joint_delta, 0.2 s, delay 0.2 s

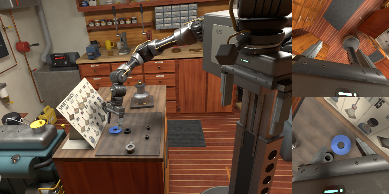R joints 56 52 -80 77 -48 -14 -99, 577 -412 62, 31 14 -94, 40 -92 0, 93. L joints -23 142 28 100 -73 45 131, 467 429 542, 0 0 -100, 0 -100 0, 110. Torso joints 935. Base. Camera 772 694 771, -31 -84 -44, -92 39 -9

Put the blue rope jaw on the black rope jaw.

R496496499495507499496500 L500500500499500500500500 B500500500
